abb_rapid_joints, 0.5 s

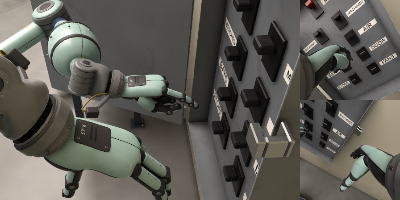R joints 143 39 -95 87 -79 95 -132, 507 -192 1436, 0 0 -100, 100 0 0, 96, tips 15 -12 123, 21 106 124, 4 106 125, -13 107 122. L joints 109 43 -92 118 38 -77 81, 621 132 1249, 55 1 -83, -83 0 -55, 0, tips 33 -78 95, 29 -110 121, 5 -40 64, -10 -37 59. Torso joints 452. Camera 538 -452 1828, 4 74 -67, 100 -6 0
T_ROB_R: MoveAbsJ [142.6,38.6,-95.1,86.8,-78.8,95.0,-131.7], vmax, fine, tool0;
T_ROB_R: g_MoveTo 96.0;
T_ROB_R: Set_thumb [14.9,-12.0,123.1];
T_ROB_R: Set_index [21.1,105.6,124.2];
T_ROB_R: Set_middle [3.9,106.3,125.3];
T_ROB_R: Set_ring [-12.6,106.7,121.6];
T_ROB_L: MoveAbsJ [109.3,43.1,-91.9,117.5,37.8,-76.9,81.2], vmax, fine, tool0;
T_ROB_L: g_MoveTo 0.0;
T_ROB_L: Set_thumb [32.5,-78.3,94.5];
T_ROB_L: Set_index [28.9,-110.1,121.3];
T_ROB_L: Set_middle [5.3,-39.8,64.4];
T_ROB_L: Set_ring [-10.0,-37.3,58.7];
Set_torso [451.7];

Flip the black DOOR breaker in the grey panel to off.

T_ROB_R: MoveAbsJ [142.6,38.6,-95.1,87.0,-78.7,95.0,-131.6], vmax, fine, tool0;
T_ROB_L: MoveAbsJ [98.7,33.1,-97.1,106.1,9.3,-71.8,92.7], vmax, fine, tool0;
T_ROB_L: Set_thumb [32.5,-78.2,94.3];
T_ROB_L: Set_index [28.9,-109.4,121.7];
T_ROB_L: Set_middle [5.3,-39.8,64.3];
T_ROB_L: Set_ring [-10.0,-37.3,58.6];
